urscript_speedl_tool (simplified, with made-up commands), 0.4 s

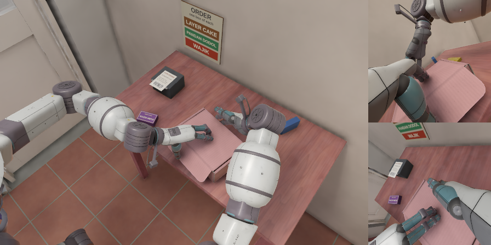R 48 827 543, -84 53 -13, 24 58 78, 35, tips 73 128 92, 38 177 120, 6 190 126. L -12 885 520, 33 93 14, -86 36 -37, 119, tips 21 16 151, 30 -130 153, 6 -130 154. Base. Camera 964, -5 81 58, 100 6 0

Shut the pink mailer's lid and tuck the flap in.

right: speedl(in_tool([0.000, 0.000, 0.000, 0.00, 0.00, 0.00]), a=5)
right: rq_move(180)
right: set_thumb([0.000, 0.000, 0.000])
right: set_index([0.000, 0.000, 0.000])
right: set_middle([0.000, 0.000, 0.000])
left: speedl(in_tool([-0.001, -0.004, 0.005, 0.10, 0.02, 0.02]), a=5)
left: rq_move(0)
left: set_thumb([0.001, -0.002, 0.001])
left: set_index([0.000, 0.000, 0.000])
left: set_middle([0.000, 0.000, 0.000])
set_base([0.000, 0.000, 0.000])
